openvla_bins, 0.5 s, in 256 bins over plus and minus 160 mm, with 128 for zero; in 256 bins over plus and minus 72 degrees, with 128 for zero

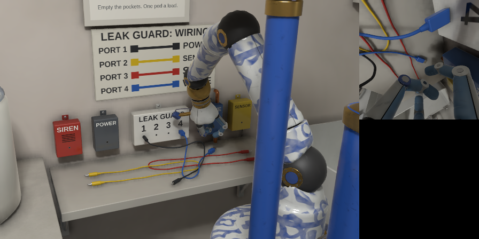R 100 61 1403, 20 76 62, 51 -62 60, 30, tips 0 27 103, 18 11 132, -18 10 133. Camera 613, 1 -94 -35

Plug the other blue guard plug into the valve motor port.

132 153 149 128 120 125 55 128 129 128 128 128 128 128 128 128
